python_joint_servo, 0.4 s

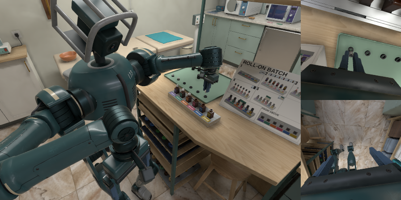R joints 113 53 -91 120 -70 98 -112, 366 -199 232, 0 0 -100, 0 -100 0, 110. L joints 107 13 107 105 78 66 139, 250 578 68, -1 0 -100, -95 32 1, 14. Torso joints 440. Base. Camera 580 -348 685, -53 60 -60, 77 64 -4
right.servo_j([1.967, 0.932, -1.593, 2.089, -1.216, 1.709, -1.962])
right.gripper.move(0.110)
left.servo_j([1.862, 0.219, 1.876, 1.830, 1.366, 1.148, 2.428])
left.gripper.move(0.014)
torso.move(0.440)
base.move(0.000, 0.000, 0.000)

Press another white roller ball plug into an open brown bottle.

right.servo_j([1.966, 0.932, -1.593, 2.090, -1.217, 1.708, -1.962])
left.servo_j([1.970, -0.033, 1.806, 2.071, 1.299, 1.198, 2.450])
left.gripper.move(0.000)
